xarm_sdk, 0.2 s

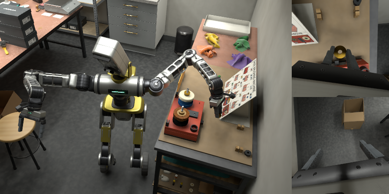R 441 -399 221, 55 -15 -82, -26 -97 0, 110. L 164 603 165, 17 26 -95, 84 -54 0, 34. Base. Camera 1230 200 1232, -74 -2 -67, -6 100 3
right.set_servo_cartesian([441.3, -399.1, 221.2, 180.0, -34.9, -14.8])
right.set_gripper_position(850)
left.set_servo_cartesian([163.6, 603.1, 165.0, 179.9, -18.0, 57.1])
left.set_gripper_position(265)
base.move(0.0, 0.0, 0.0)

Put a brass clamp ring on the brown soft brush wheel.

right.set_servo_cartesian([441.2, -398.7, 221.9, 180.0, -34.9, -14.8])
left.set_servo_cartesian([162.2, 570.5, 179.4, 179.9, -17.9, 39.6])
left.set_gripper_position(190)
base.move(-0.1, 0.0, 0.0)
